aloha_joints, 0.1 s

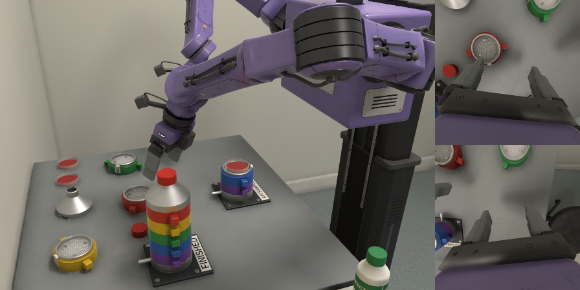R joints 135 39 37 131 68 52 59, 439 -145 908, 33 9 -94, 23 -97 -1, 66. L joints 109 27 59 104 76 53 17, 516 23 887, 25 -26 -93, -72 -69 0, 88. Torso joints 730. Base. Camera 654 843 1331, -28 -86 -43, -95 31 0
[1.902, 0.468, 1.024, 1.817, 1.329, 0.932, 0.289, 0.94, 2.354, 0.677, 0.643, 2.288, 1.190, 0.914, 1.034, 0.71, 0.730, 0.000, 0.000, 0.000]

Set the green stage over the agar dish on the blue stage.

[1.804, 0.325, 1.096, 1.589, 1.472, 0.932, -0.040, 0.94, 2.394, 0.778, 0.532, 2.232, 1.174, 0.941, 1.015, 0.71, 0.730, 0.000, 0.000, 0.000]
